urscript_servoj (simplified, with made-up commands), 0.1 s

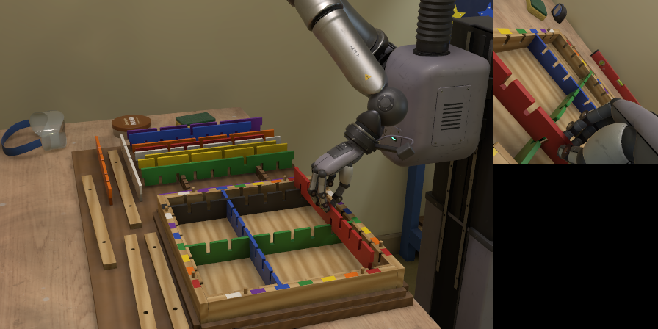R joints 135 -4 73 129 -99 -73 134, 305 126 94, 7 1 -100, 100 1 7, 1, tips 13 33 104, 20 46 105, 4 46 105, -8 30 53. Torso joints 759. Base. Camera 751 1098 636, -26 -88 -40, -96 29 0
servoj([2.3610, -0.0784, 1.2665, 2.2547, -1.7216, -1.2718, 2.3438])
rq_move(253)
set_thumb([0.013, 0.033, 0.104])
set_index([0.020, 0.046, 0.105])
set_middle([0.004, 0.046, 0.105])
set_ring([-0.008, 0.030, 0.053])
set_torso([0.759])
set_base([0.000, 0.000, 0.0000])

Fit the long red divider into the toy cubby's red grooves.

servoj([2.3554, -0.0952, 1.2606, 2.2573, -1.7313, -1.2708, 2.3659])
rq_move(254)
set_thumb([0.015, 0.051, 0.096])
set_index([0.018, 0.038, 0.101])
set_middle([0.005, 0.039, 0.101])
